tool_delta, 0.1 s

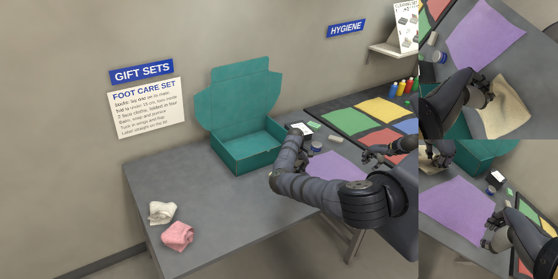R 717 926 1057, -7 100 2, -50 -6 87, 29, tips 15 25 124, 21 69 125, 4 69 125, -12 70 121, -28 71 109. L 376 973 1060, -35 92 -15, -84 -38 -38, 3, tips 16 -41 123, 21 -59 124, 4 -59 124, -13 -55 122, -28 -57 109. Base. Camera 1809, -2 58 81, 100 3 0

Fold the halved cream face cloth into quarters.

R500500500500500500499t500500500i500500500m500500500r500500500l500500500 L500498499504500500501t500505501i500499501m500499501r500494500l500495500 B500500500
